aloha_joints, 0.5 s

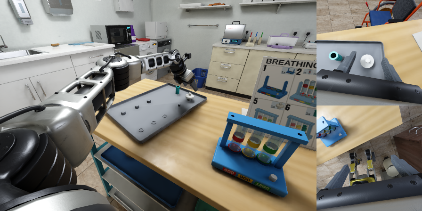R joints 155 35 -119 91 -40 104 -132, 360 -181 337, 0 0 -100, 1 -100 0, 110. L joints 95 45 -100 43 -70 51 -20, 690 419 90, 62 -15 -77, -23 -97 0, 68. Torso joints 284. Base. Head 46 32. Camera 103 64 380, 60 61 -53, 71 -70 0
[1.661, 0.785, -1.737, 0.753, -1.230, 0.888, -0.351, 0.62, 2.703, 0.612, -2.079, 1.590, -0.697, 1.808, -2.305, 1.00, 0.284, 0.000, 0.000, 0.000, 0.795, 0.553]

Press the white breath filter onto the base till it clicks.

[1.545, 0.784, -1.722, 0.756, -1.219, 0.782, -0.378, 0.62, 2.703, 0.612, -2.079, 1.591, -0.697, 1.807, -2.305, 1.00, 0.284, 0.000, 0.000, 0.000, 0.794, 0.553]
